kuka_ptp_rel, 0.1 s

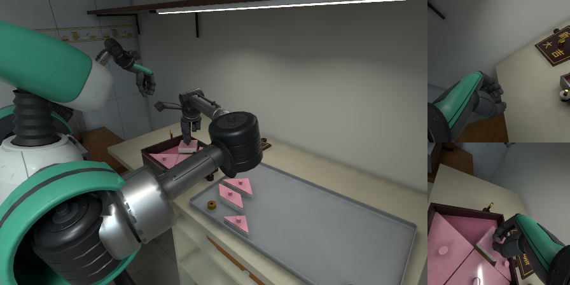R joints 112 10 -95 83 91 -52 20, 524 158 112, -3 2 -100, 55 83 1, 6, tips 15 36 124, 24 56 126, 7 58 125, -10 42 57, -22 41 52. L joints 71 69 -21 99 65 -98 24, 529 430 245, 1 -1 -100, -98 -18 -1, 18, tips 15 -30 124, 21 -63 125, 4 -63 125, -12 -64 121, -28 -65 109. Torso joints 187. Base. Camera 37 -533 529, 59 66 -46, 73 -68 -3

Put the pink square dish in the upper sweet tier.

R: PTP_REL {A1 -0.10, A2 0.38, A3 -0.62, A4 0.54, A5 -0.19, A6 0.66, A7 0.21}
R: GRIP(0.0)
